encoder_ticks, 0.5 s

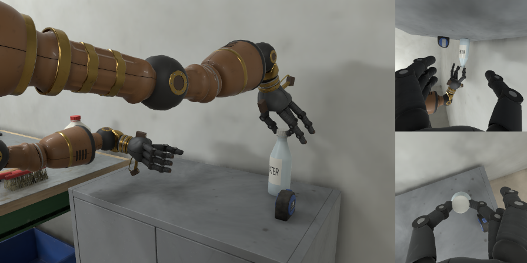R joints 71 9 31 0 -75 97, 858 -371 202, 45 -12 -88, -26 -97 0, 26, tips 0 -23 144, 23 79 144, 0 20 146, -23 79 144. L joints 36 -9 55 -111 65 7, 724 -71 106, 35 -91 -21, 93 36 0, 96, tips 0 58 145, 23 -56 146, 0 -56 146, -23 -56 146. Torso joints 838. Camera -28 -672 406, 81 55 -22, 56 -83 -1
2856,2152,2404,2043,1196,3150,26,0,-23,144,23,79,144,0,20,146,-23,79,144,2453,1942,2673,781,2782,2125,96,0,58,145,23,-56,146,0,-56,146,-23,-56,146,838

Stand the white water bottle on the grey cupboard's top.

2887,2139,2410,2039,1128,3159,11,0,6,129,23,79,144,0,-25,118,-23,79,144,2454,1941,2670,781,2782,2123,97,0,58,145,23,-56,146,0,-56,146,-23,-56,146,839
